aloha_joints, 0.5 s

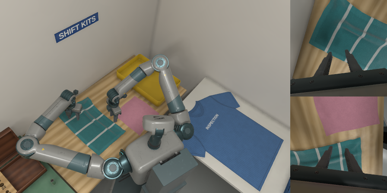R joints 125 7 -114 116 -63 61 5, 441 43 890, -1 1 -100, -100 2 1, 45. L joints 106 52 -96 113 99 -90 21, 561 281 901, 6 -1 -100, -63 -78 -3, 48. Torso joints 549. Base. Camera -284 413 2253, 46 -39 -80, -52 -85 11
[1.858, 0.916, -1.684, 1.974, 1.723, -1.563, 0.372, 0.37, 2.180, 0.129, -1.984, 2.017, -1.097, 1.057, 0.086, 0.35, 0.549, 0.000, 0.000, 0.000]

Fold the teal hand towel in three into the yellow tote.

[1.827, 1.058, -1.661, 2.362, 1.750, -1.474, 0.045, 0.47, 2.043, 0.162, -1.946, 1.892, -1.155, 1.077, -0.302, 0.47, 0.548, 0.000, 0.000, 0.000]
